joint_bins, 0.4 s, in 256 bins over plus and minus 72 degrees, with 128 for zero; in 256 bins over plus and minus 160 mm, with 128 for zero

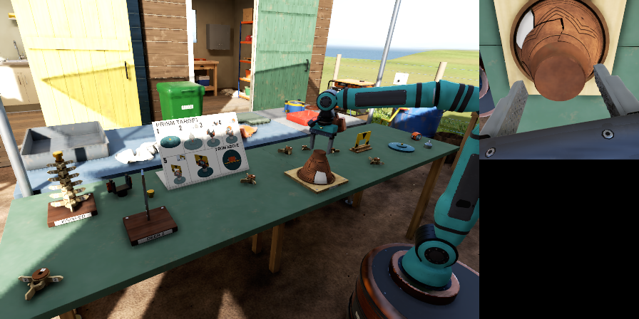R joints -15 -6 106 0 80 104, 575 141 154, -1 0 -100, 100 1 -1, 74. Base. Camera 52 1205 599, 64 -65 -41, -71 -71 3

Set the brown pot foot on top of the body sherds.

143 123 118 156 135 112 254 128 128 128
